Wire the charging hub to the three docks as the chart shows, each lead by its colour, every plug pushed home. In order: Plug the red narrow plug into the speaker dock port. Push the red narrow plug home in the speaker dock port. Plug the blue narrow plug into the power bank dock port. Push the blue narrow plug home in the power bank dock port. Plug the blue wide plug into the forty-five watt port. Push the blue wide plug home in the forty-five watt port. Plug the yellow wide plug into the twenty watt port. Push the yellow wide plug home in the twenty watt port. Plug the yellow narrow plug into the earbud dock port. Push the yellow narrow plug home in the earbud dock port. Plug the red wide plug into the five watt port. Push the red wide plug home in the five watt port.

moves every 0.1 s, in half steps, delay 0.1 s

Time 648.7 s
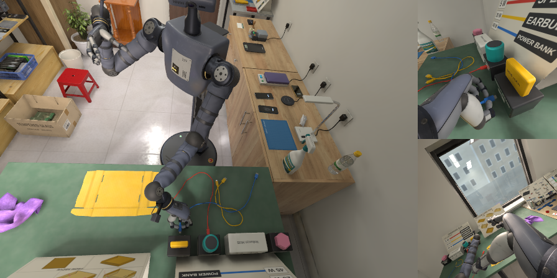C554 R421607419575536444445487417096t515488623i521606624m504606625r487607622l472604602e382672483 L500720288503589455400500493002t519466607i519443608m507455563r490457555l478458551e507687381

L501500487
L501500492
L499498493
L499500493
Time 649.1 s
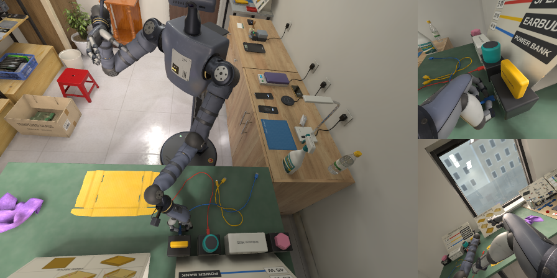C554 R421607419575536444445487417096t515488623i521606624m504606625r487607622l472604602e382672483 L500720286503589455400500493002t519466606i519443608m507455563r490457555l478458551e506684379

L501500492t501489494i501511493
L504500491t503487493i502513492
L502500490t503485492i503514491
L500498489t503483490i503516490
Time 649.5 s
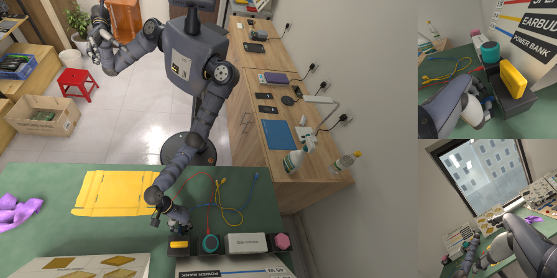C554 R421607419575535444445487417096t515488623i521606624m504606625r487607622l472604602e382672483 L500720285503589455400500493002t518466606i518443608m507455563r490457555l478458551e506684378

L503498488t503481488i504518488
L503500488t504480488i504518487
L501500487i503518487
L499500487
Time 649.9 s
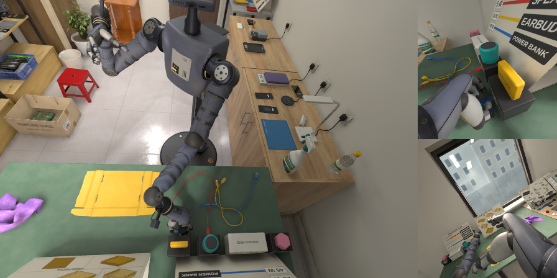C554 R421607419575535444445487417096t515488623i521606624m504606625r487607622l472604602e382672483 L500720284503589455400500493002t518466607i518443608m507455563r490457555l478458551e506683377

L501498487
L501498487
hold
L502500490t504479486i503517489
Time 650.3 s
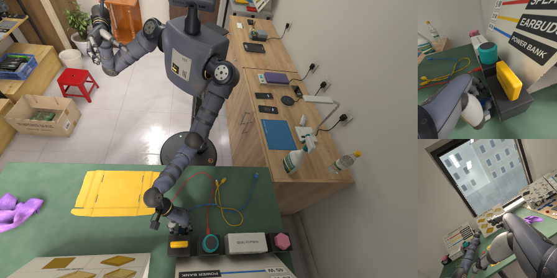C554 R421607419575536444445487417096t515488623i521606624m504606625r487607622l472604602e382672483 L500720283503589455400500493002t518467607i519444606m507455563r490457555l478458551e506682376

Li503515492
Lt501481487i501509500
Li501507502
Lt499498500i498494510m499502512r500503511l501503509
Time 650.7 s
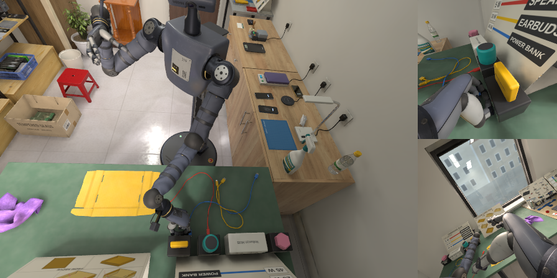C554 R421607419575536444445487417096t515488623i521606624m504606625r487607622l472604602e382672483 L500720282503589455400500493000t519463607i521454599m507455563r490457555l478458551e506682376

L499500502t499503499i497487508m500502508r500503508l501502507
L498500504t499510498i496479507l500501505
L498498510t499511500m500500502r500500502l500500502
L499492517498498499500i499491501r500500502
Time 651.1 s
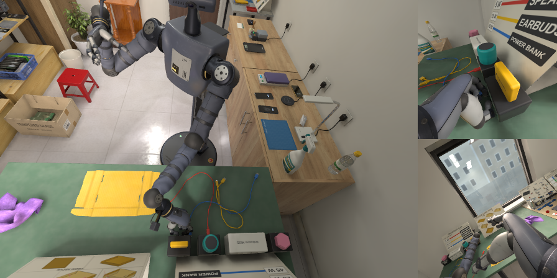C554 R421607419575536444445487417096t515488623i521606624m504606625r487607622l472604602e382672483 L500720283503589455400500493007t518469606i518438607m507457571r490460564l479460558e506682376

L501488522t500503500m500500503r500500502
L507478529494494500500l500500501
L517474533492488499500
L525484532498484499500
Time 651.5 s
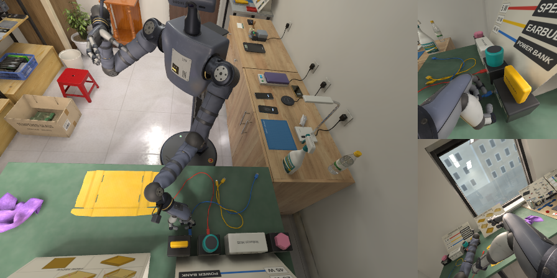C554 R421607419575536444445487417096t515488623i521606624m504606625r487607622l472604602e382672483 L502716289506587451401500488014t517474607i517432608m507457574r490460566l479461559e507687382

L532496527503484499500
L522514516506486500500
L509524504506490500500
L500516500
